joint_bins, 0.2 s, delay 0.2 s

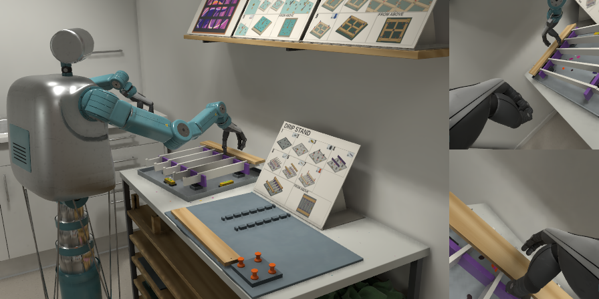R joints 62 13 -32 56 20 -69 26, 688 -209 100, 0 4 -100, 99 -11 0, 68, tips 15 4 124, 21 86 125, 4 86 125. L joints 82 50 -72 120 58 -77 51, 483 158 212, 0 0 -100, -95 32 0, 0, tips 14 -42 123, 21 -50 125, 4 -49 124. Torso joints 356. Base. Camera -707 -1643 687, 66 70 -28, 72 -69 -2

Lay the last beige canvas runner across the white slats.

129 128 128 129 128 126 128 171 128 128 128 128 128 128 128 128 128 128 128 128 128 128 128 128 0 128 128 128 128 128 128 128 128 128 128 128 128 128
